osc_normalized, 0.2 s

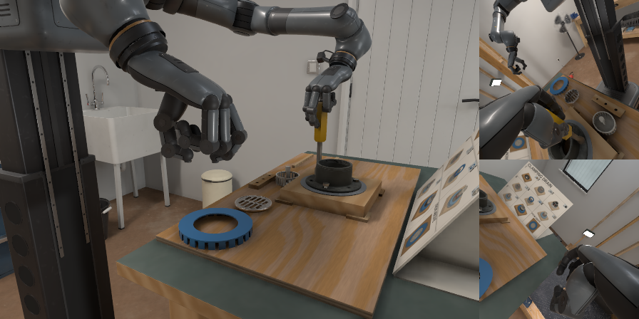R 481 -203 205, 1 0 -100, 99 16 1, 9, tips 17 29 107, 25 64 109, 6 44 75, -13 40 67. L 522 279 191, -2 -1 -100, 36 93 -1, 11, tips 22 -36 121, 25 -59 122, 6 -69 125, -14 -43 55. Base. Camera 690 -536 319, -41 87 -27, 91 42 0

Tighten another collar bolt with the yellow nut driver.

[0.000, 0.000, 0.000, 0.000, 0.000, 0.000, 0.81, 0.000, 0.000, 0.000, 0.000, 0.000, 0.000, 0.000, 0.000, 0.000, 0.000, 0.000, 0.000, 0.000, 0.000, 0.000, 0.000, 0.000, 0.000, 1.00, 0.064, -0.013, -0.004, -0.007, 0.013, -0.009, 0.000, -0.021, 0.013, 0.000, 0.000, 0.000, 0.000, 0.000, 0.000]
